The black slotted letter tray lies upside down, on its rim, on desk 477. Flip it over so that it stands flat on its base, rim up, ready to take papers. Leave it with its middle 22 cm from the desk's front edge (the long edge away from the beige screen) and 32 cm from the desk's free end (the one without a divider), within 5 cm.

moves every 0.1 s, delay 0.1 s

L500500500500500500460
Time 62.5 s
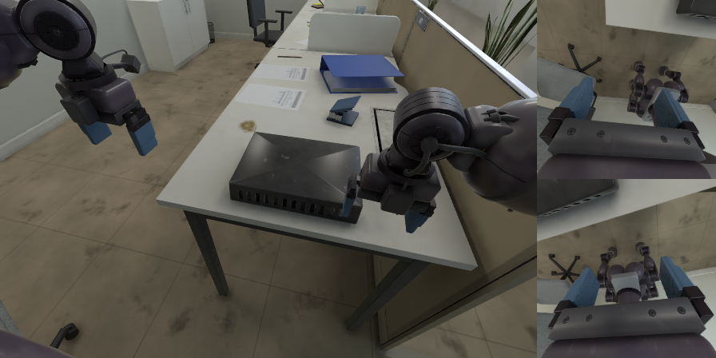C545 R548584309499600501595501468094e625547268 L436563335500600501595501468094e362518290

L504502504501502500460
L510505510502506500460
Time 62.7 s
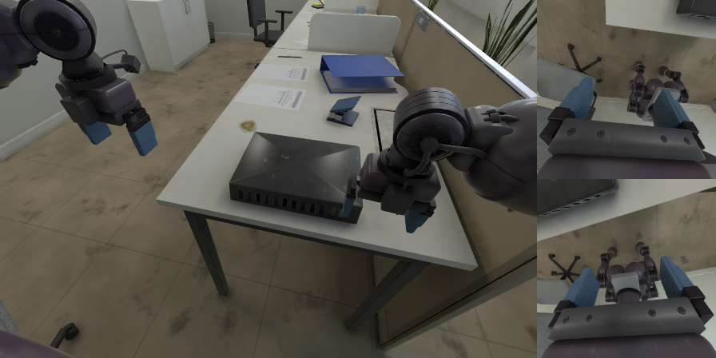C545 R548584309499600501595501468094e625547268 L436563335500600501595501468094e362518290

L518510518502511501460
L526514526503515501460
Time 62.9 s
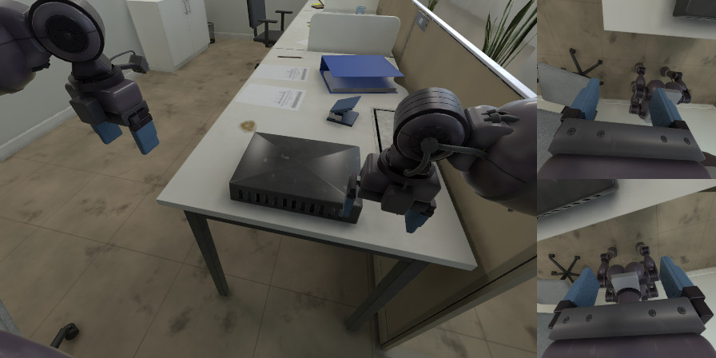C545 R548584309499600501595501468094e625547268 L438565338500600502593501463070e363522293

L532516531504518501460
L535517533505519502460
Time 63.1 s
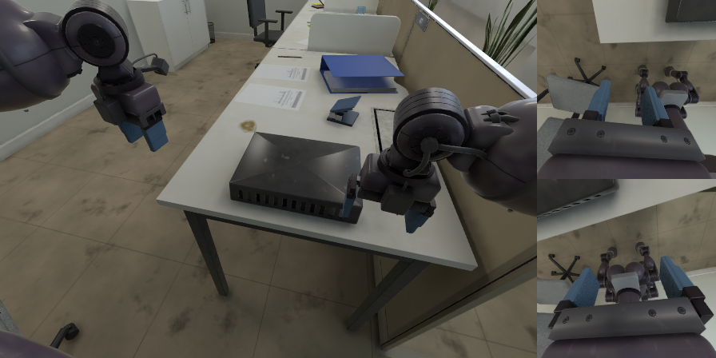C545 R548584309499600501595501468094e625547268 L446569345499600505586503449034e370536304

L537517534505519502466
R500500500 L538518535505519502500
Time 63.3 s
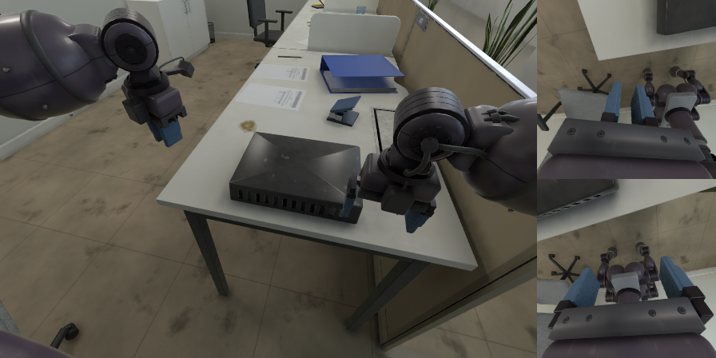C545 R548584309499600501595501468094e625547268 L452571350498600508580506441012e374540308

L538518536505519502500
L538518536505519502500
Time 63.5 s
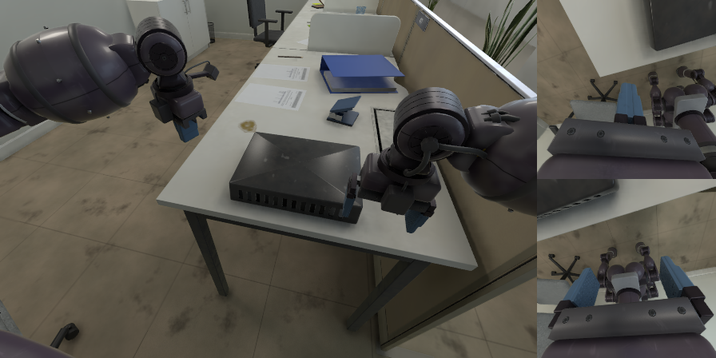C545 R548584309499600501595501468094e625547268 L460575358498599511572509431000e382546314

L538518536505519502500
L539518537504519502500
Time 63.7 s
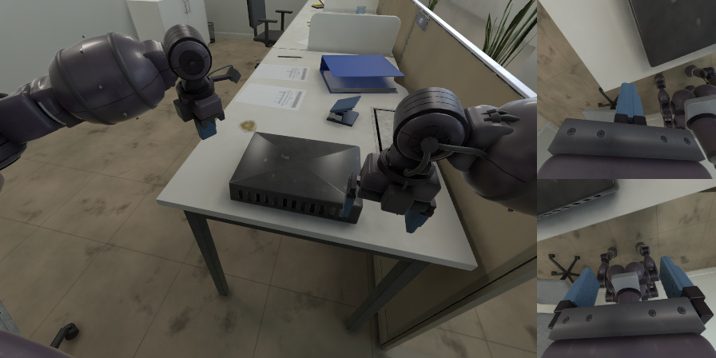C545 R548584309499600501595501468094e625547268 L470579367498599515558513420000e395552322

L539518537504519503500
L539518537505519503500
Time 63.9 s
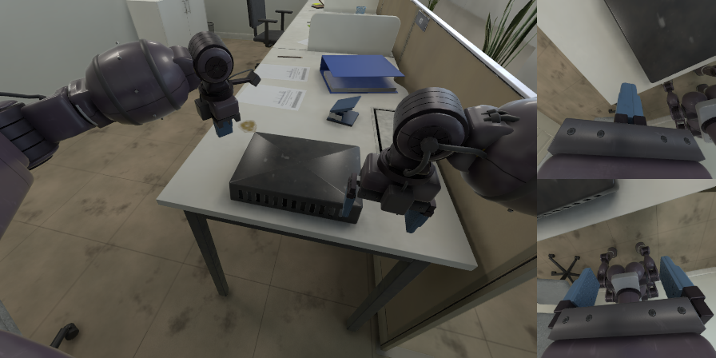C545 R548584309499600501595501468094e625547268 L478583375498598518547516413000e404554326

L539519537505519502500
L539519537504519502500
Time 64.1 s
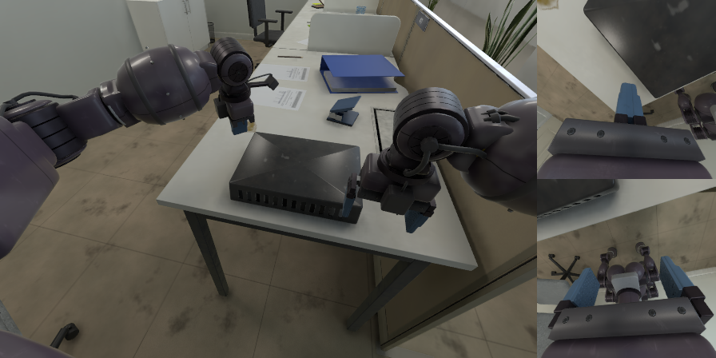C545 R548584309499600501595501468094e625547268 L486587382499598521534520408000e413555330

L539519537504519502500
L539519537505519502500
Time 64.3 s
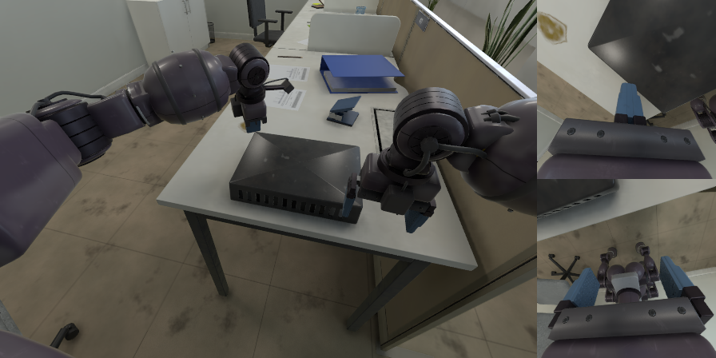C545 R548584309499600501595501468094e625547268 L493590388500597522524522405000e418556331

L538519537505519502500
L538519537505519502500
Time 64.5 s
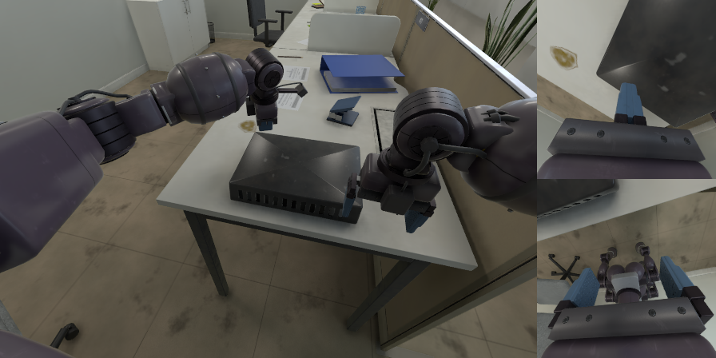C545 R548584309499600501595501468094e625547268 L503594397502597526507526404000e433556334

L538519536505519501500
L537519535505518501500
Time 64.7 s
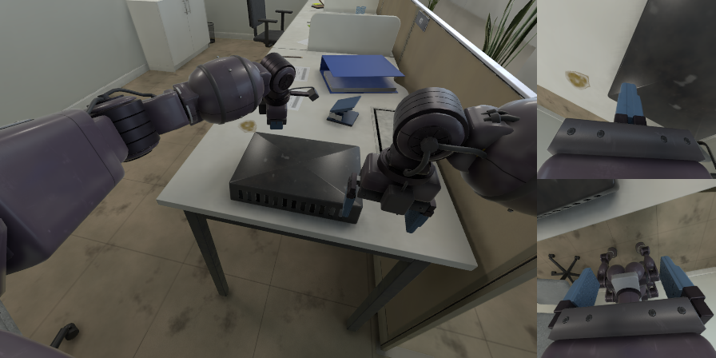C545 R548584309499600501595501468094e625547268 L511598405504596528493529404000e444556335

L530516529504515501500
L521511521503510501500
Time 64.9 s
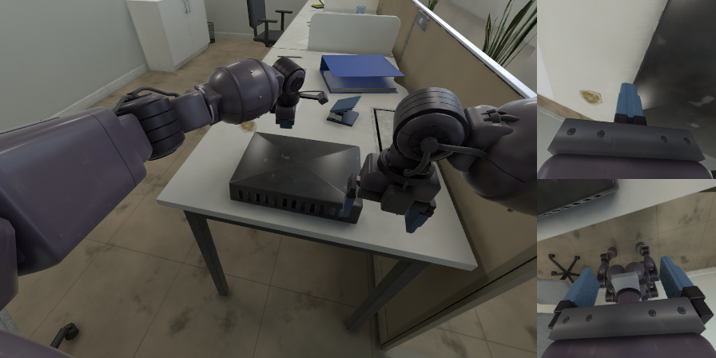C545 R548584309499600501595501468094e625547268 L519602411506595530481531407000e455554334

L510507512502505500500
L503504506
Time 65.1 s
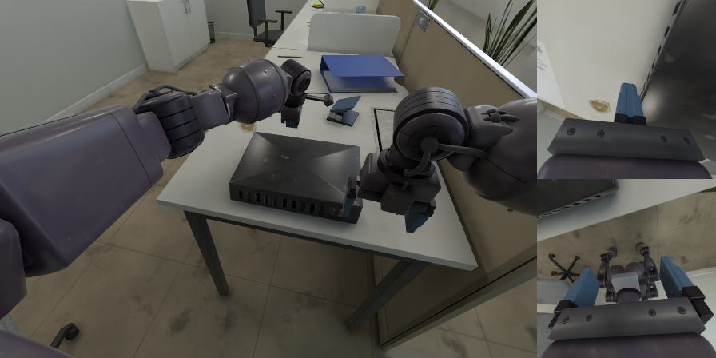C545 R548584309499600501595501468094e625547268 L522603413507595531477532408000e461553334

hold
hold
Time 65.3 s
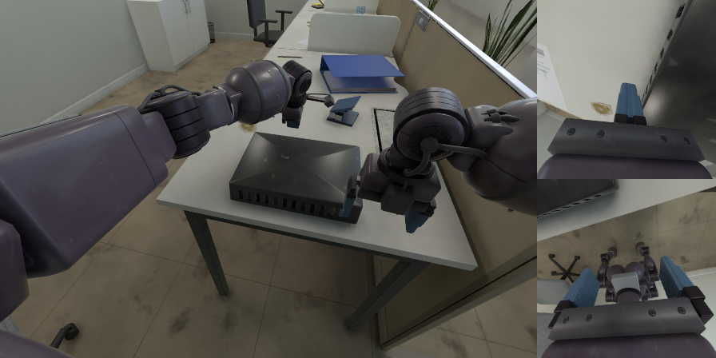C545 R548584309499600501595501468094e625547268 L522603414508595531477532408000e462553334

L499501500500500500500
L498505500
L497514501
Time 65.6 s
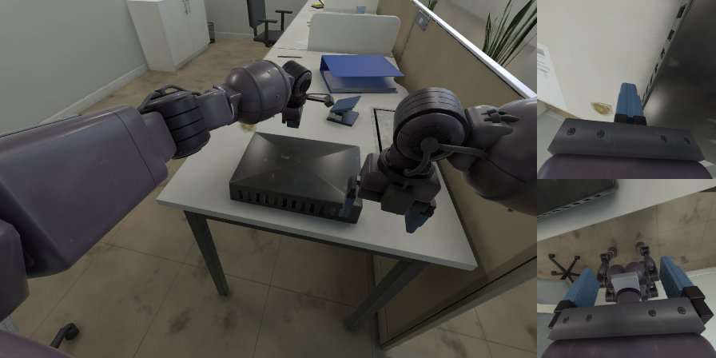C545 R548584309499600501595501468094e625547268 L522603414508595531477532408000e462553334

L496523500
L496529498
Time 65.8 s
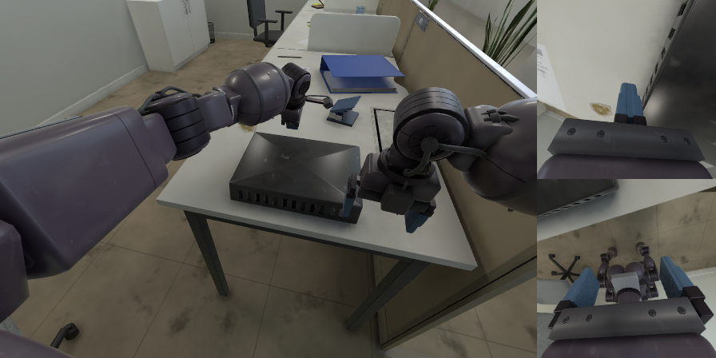C545 R548584309499600501595501468094e625547268 L521607414508595531477532408000e462556333

L493525492500499500500
L490514484499497500500
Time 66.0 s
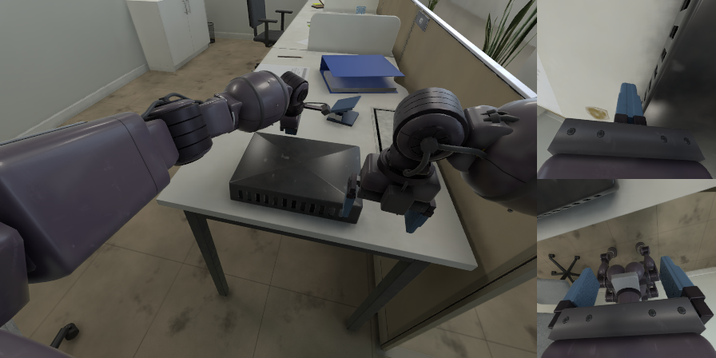C545 R548584309499600500595501468094e625547268 L520612414508595531477532408000e462557332

L486504479497495500500e466507502
L483502474495493501500
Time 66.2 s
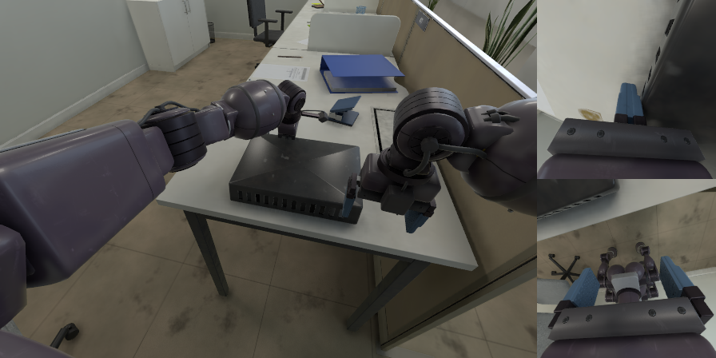C545 R548584309499600501595501468094e625547268 L518615410507595531479532407000e454561332

L482501473494492501500
L482501473494492501500
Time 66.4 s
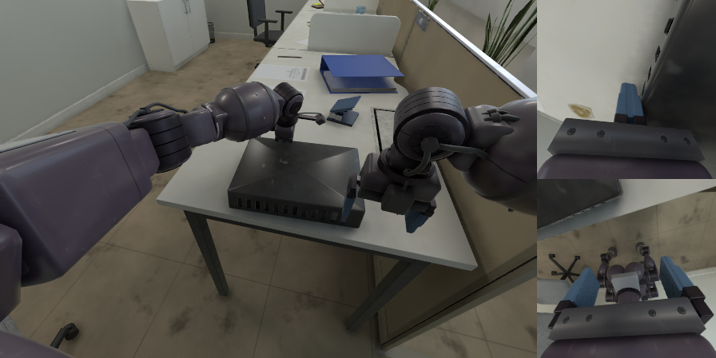C545 R548584309499600501595501468094e625547268 L514615404504596528484528405000e447562333

L482501473495492500500
L483500472495491500500
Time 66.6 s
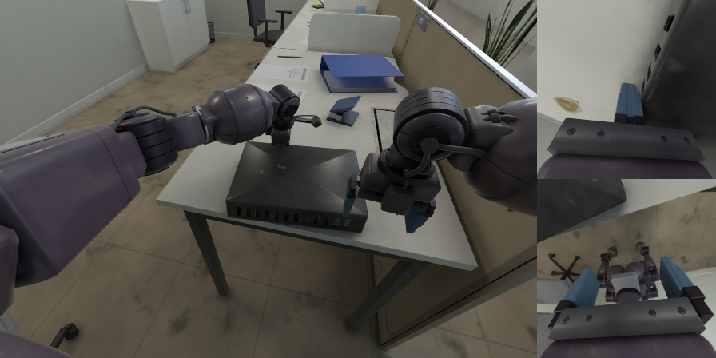C545 R548584309499600500595501468094e625547268 L510615399502597524490524404000e441563332

L485500472494491500500
L487500474494492500500
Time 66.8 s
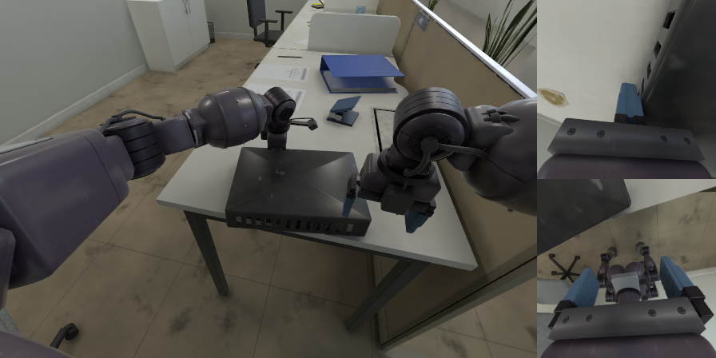C545 R548584309499600501595501468094e625547268 L507615393501598521496521402000e436565331

L489501478495494500500
L493500485497496500500
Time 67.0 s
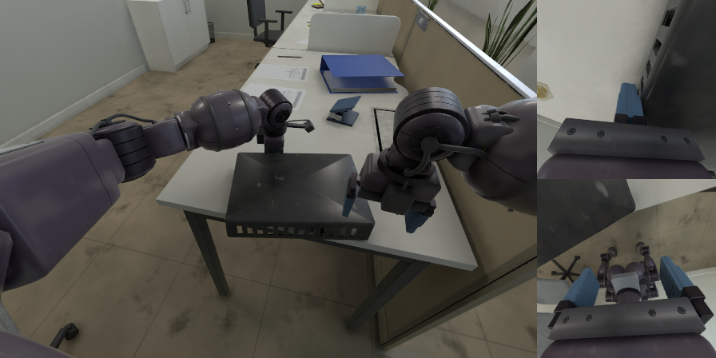C545 R548584309499600501595501468094e625547268 L504615388500599517501517401000e432566330

L496500492
L499500496499499500500
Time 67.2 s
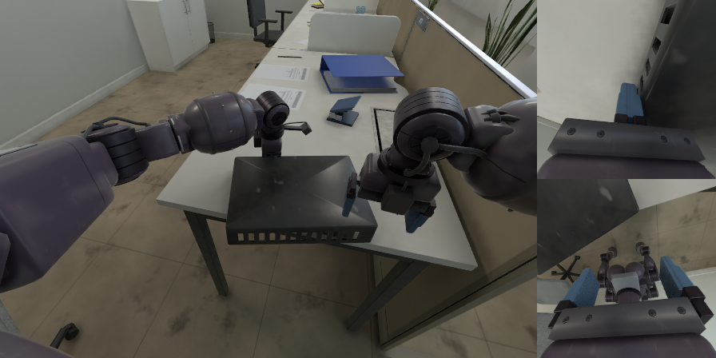C545 R548584309499600501595501468094e625547268 L503615385500599516504516401000e430566330

hold
hold
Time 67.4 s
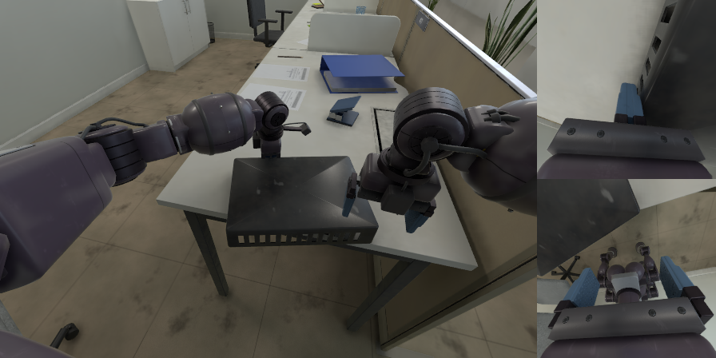C545 R548584309499600501595501468094e625547268 L502615384500599515504515401000e430567330

hold
R500493500 L500495502503502499500
R500485500 L500489502507503497500
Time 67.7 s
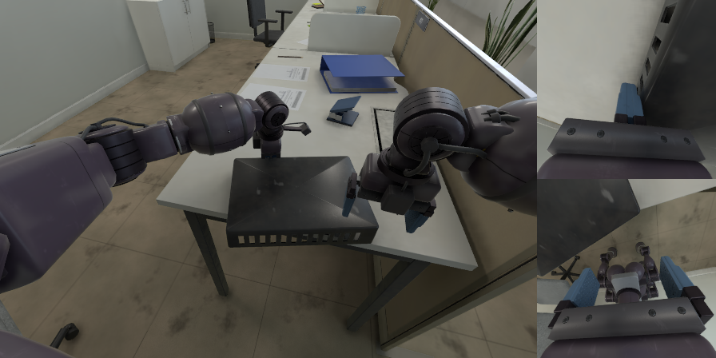C545 R548584309499600501595501468094e625547268 L502615384500599515504515401000e430567330

R500474500 L499482501511505494500
R500468500 L499479499514506492500
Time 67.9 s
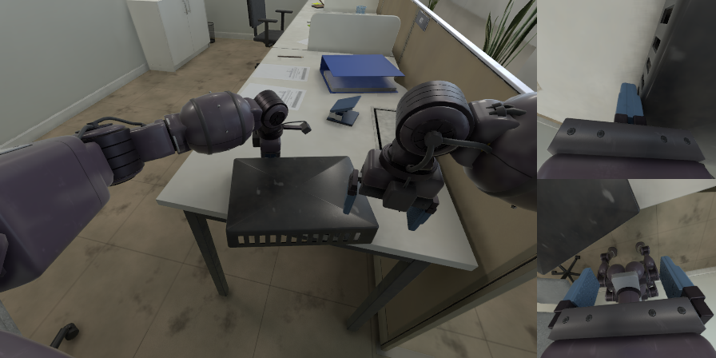C545 R548579309499600501595501468094e625544269 L502612385503598521502521402000e426566329

R500471501 L500477495516507492500
R500480500 L501478490516507492500
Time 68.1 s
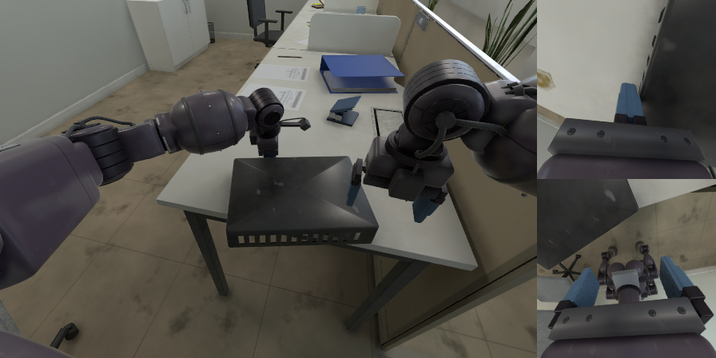C545 R548574309499600501595501468094e625542270 L502609385508595529500529404000e423565329

R500490500 L501480485516506492500
L501481481517505492500e472498491
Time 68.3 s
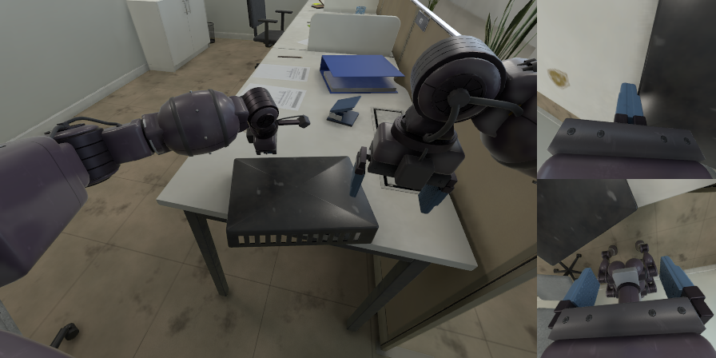C545 R548569309499600501595501468094e625539270 L502603382517589541496543410000e414565327

L501482475517505492500
L501483469517504492500
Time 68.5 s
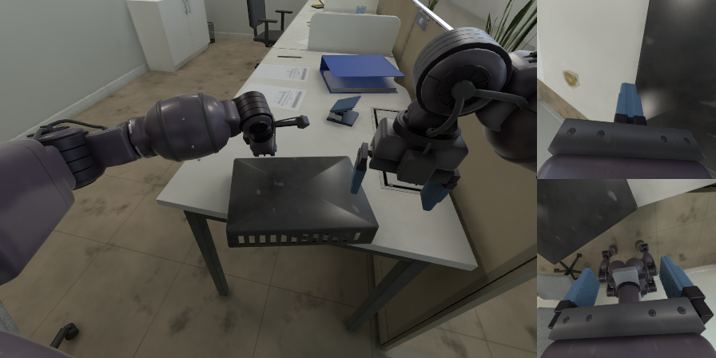C545 R548568309499600501595501468094e625539270 L503599378523582552496554416000e409565325

L501486464517503493500
L502488460518503493500
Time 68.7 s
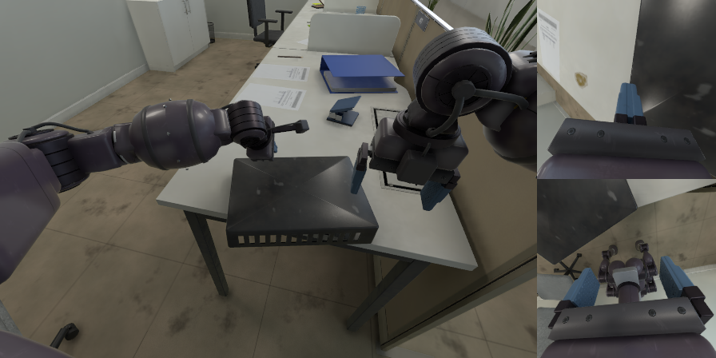C545 R548568309499600501595501468094e625539270 L503596371530574560497564423000e404567322

L503490455518502494500
L503492451518500494500
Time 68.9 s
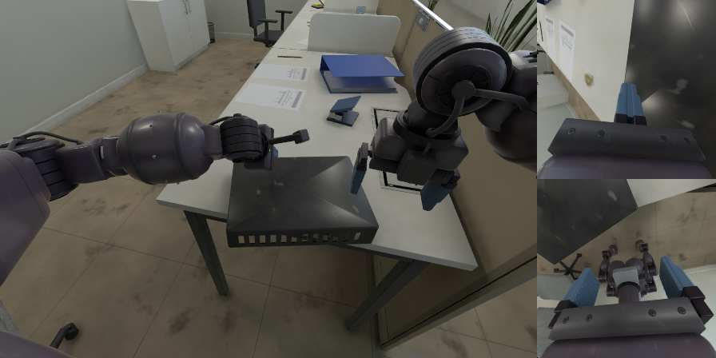C545 R548569309499600500595501468094e625539270 L503593362534564569499574432000e401570318

L503495448518499495500
L502498448517498496500
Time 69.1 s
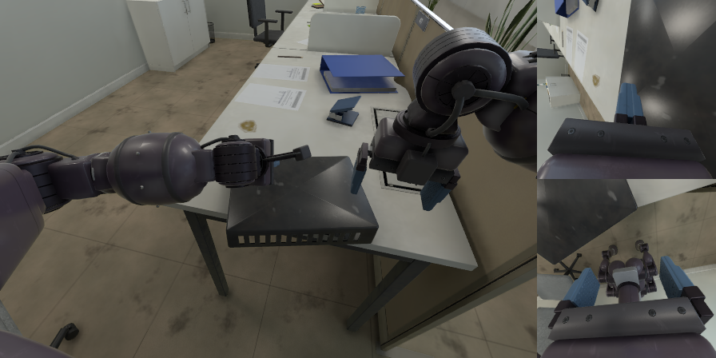C545 R548569309499600500595501468094e625539270 L504592351536553577502582442000e400576315

L503500447517498497500
L504502447517496497540e515535480
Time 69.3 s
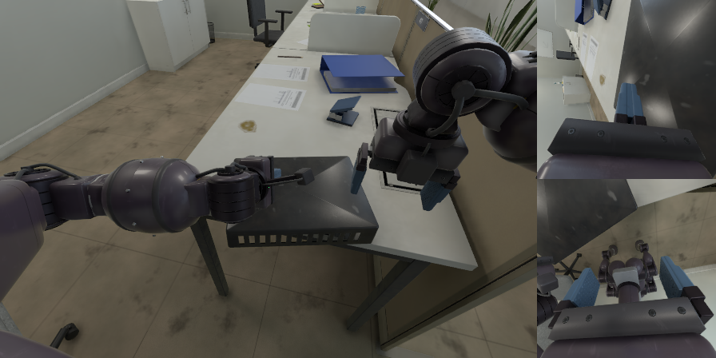C545 R548569309499600500595501468094e625539270 L504591340537542583505588453000e402583310

L504505447517494498540e521537479
L504508449517493500540
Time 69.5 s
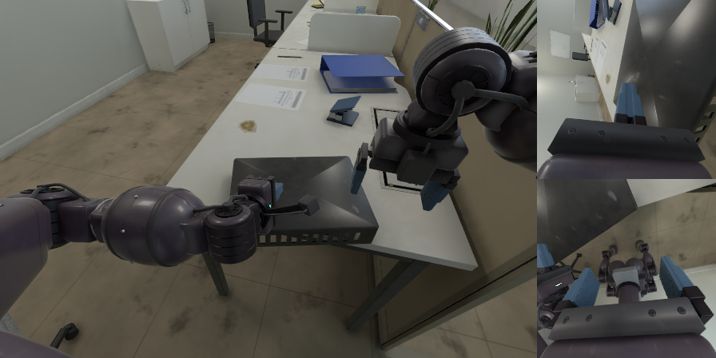C545 R548569309499600501595501468094e625539270 L505592329535531588509593464000e406591306

L504513454517491501540
L504517461516490502540e524544458
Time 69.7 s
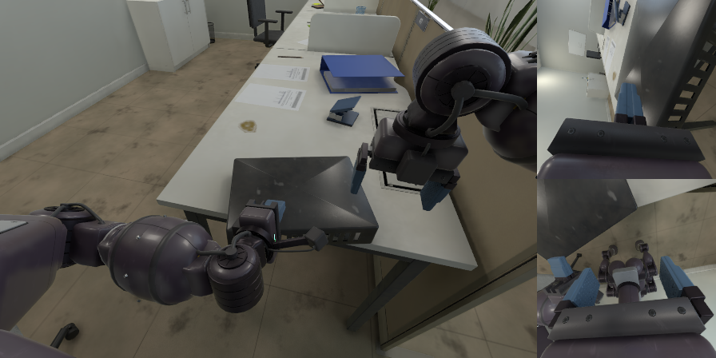C545 R548569309499600500595501468094e625539271 L505594319530521593510596475009e411599300

L504523472514488504540e519544447
L504529484512486506540e516539444
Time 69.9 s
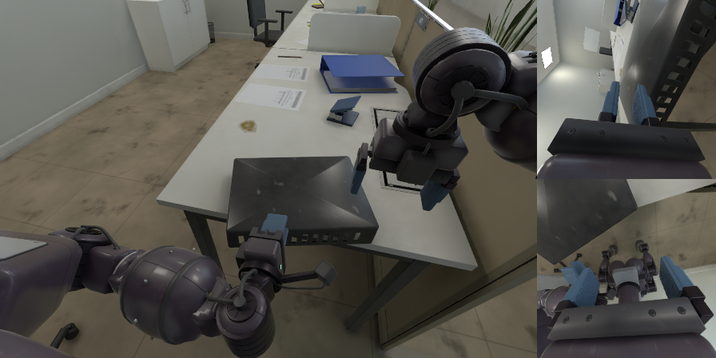C545 R548569309499600501595501468094e625539270 L506597313524513596510598484031e413603296

L504535499509485506540e516528452
L502538508506486506535e515522457
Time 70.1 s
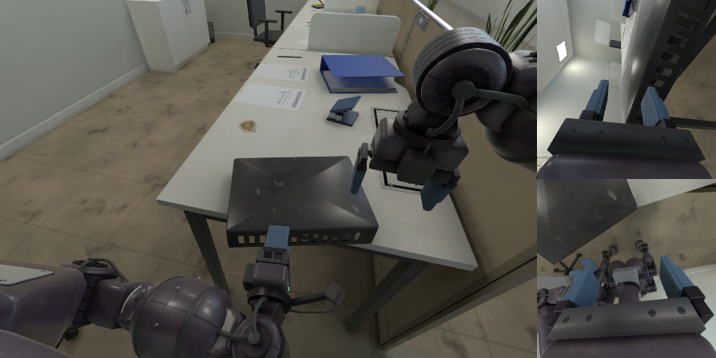C545 R548568309499600501595501468094e625539270 L507604309512504599506600496067e418615279

L501531511503489505500e511514472
L500522509501493503500
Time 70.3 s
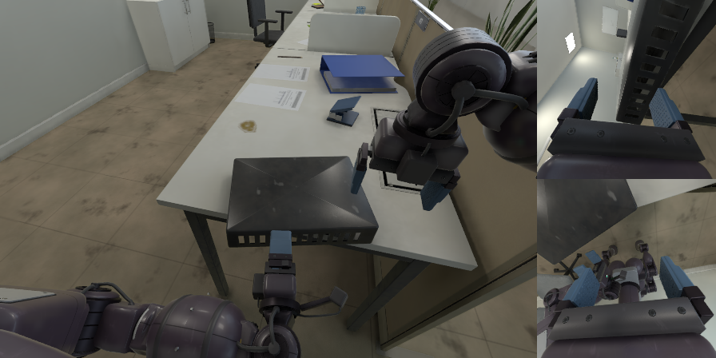C545 R548569309499600501595501468094e625539270 L507611310503501600503600499088e420617275

L500510506
hold
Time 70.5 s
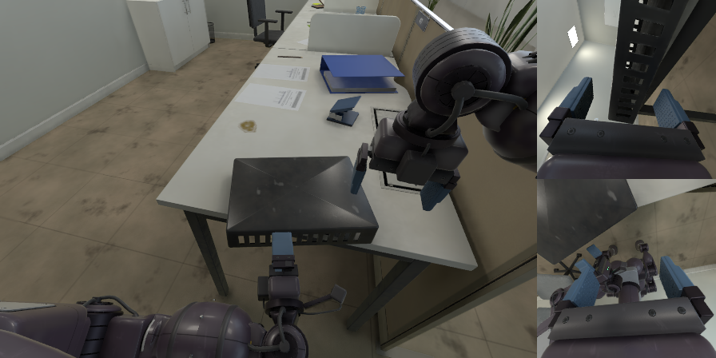C545 R548569309499600501595501468094e625539270 L507616313497499600500600501094e422618271

L500500500
hold
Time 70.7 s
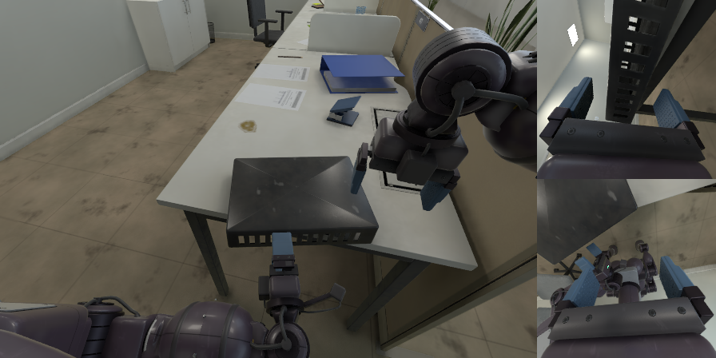C545 R548569309499600501595501468094e625539271 L507616313497500600501600501094e422618272

L500500502
L500500510
L499500520
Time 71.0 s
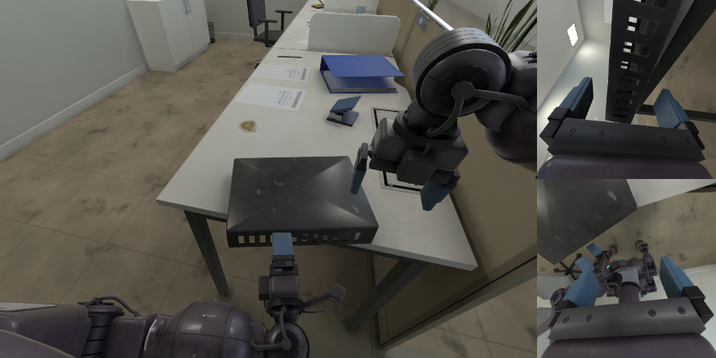C545 R548569309499600501595501468094e625539270 L507616313497500600501600500094e422618272

L499500529
L499500533
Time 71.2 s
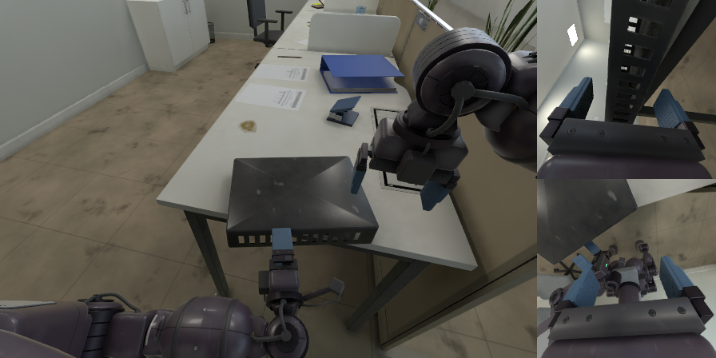C545 R548569309499600501595501468094e625539270 L507616318497500600501600500094e422617275

L499500528e499493516
L499498519
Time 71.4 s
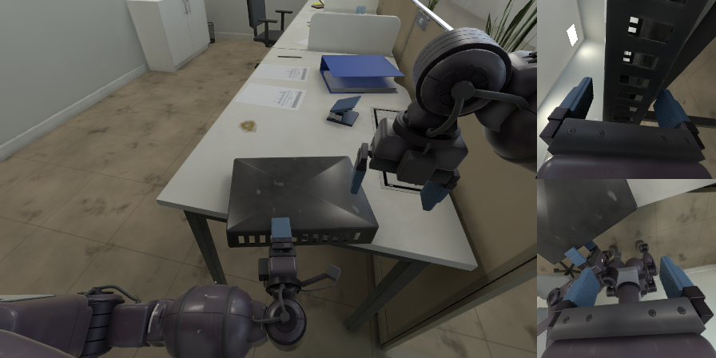C545 R548569309499600501595501468094e625539270 L507616324497500600501600500094e422616276

L500492509500500501500
L500483502501500501500
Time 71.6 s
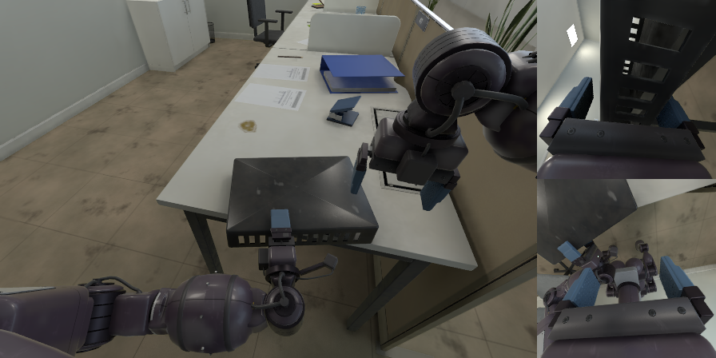C545 R548569309499600501595501468094e625539270 L507616329497500600500600500094e422615280

L500471500505500500500
L500461500509500500494
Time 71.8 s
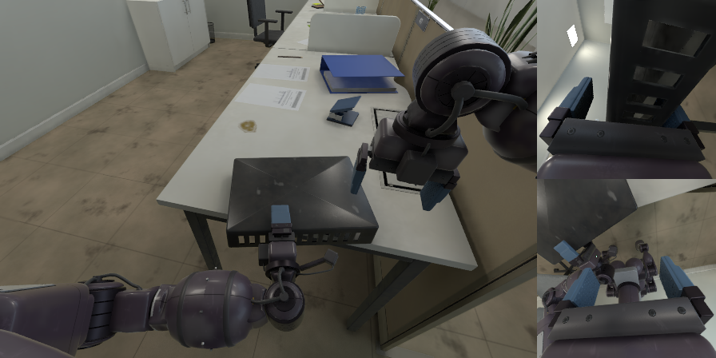C545 R548569309499600501595501468094e625539270 L507613329497499600500600501094e422615280

L500453504513500500500e501491519
L500450509515500501500e501487525
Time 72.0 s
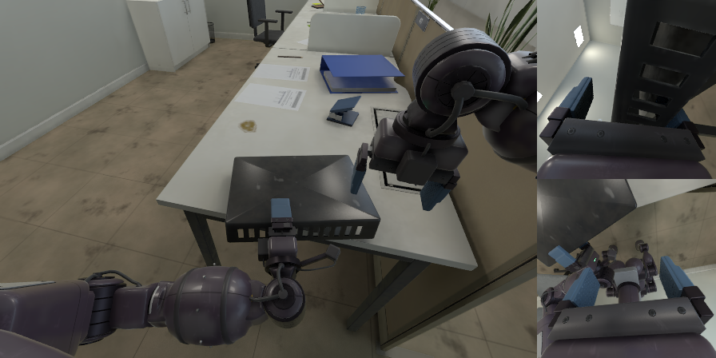C545 R548569309499600501595501468094e625539270 L507605329497493600500600507094e422614282

L500450517517500501500e500484528
L499453523517500500494e499483528
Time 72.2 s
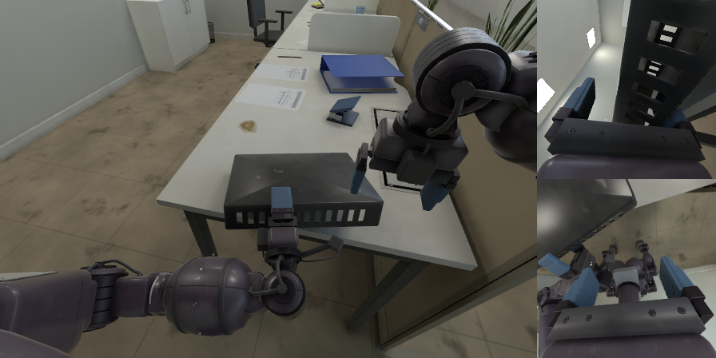C545 R548569309499600501595501468094e625539270 L507592331498480598499598520088e422610290

L499458529517500500500e498480530
L499462534516500501494
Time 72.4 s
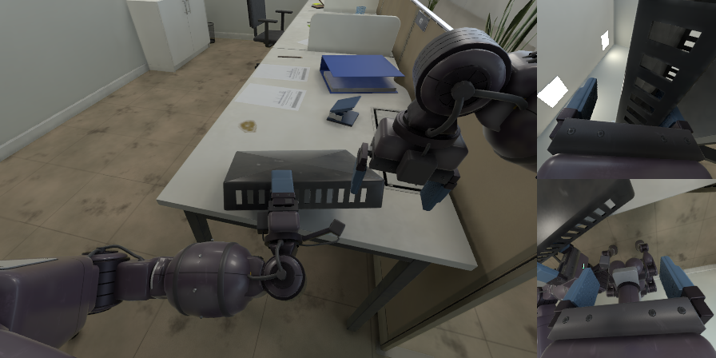C545 R548569309499600501595501468094e625539271 L507585335497471596499596529082e422608293

L499466537515500501500
L499471536514500501494
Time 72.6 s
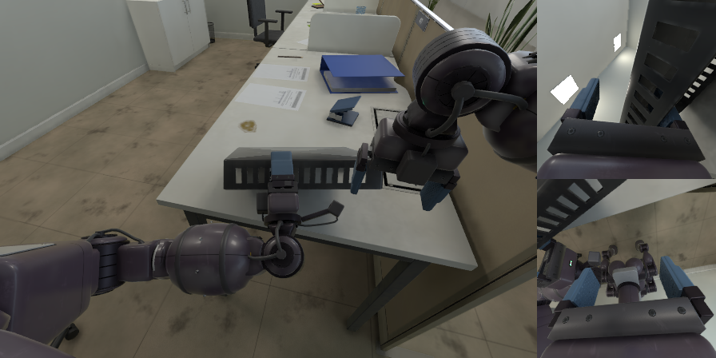C545 R548569309499600501595501468094e625539270 L507577341498460591499591540076e421603299

L499480529510500500500
L499487520507500500494
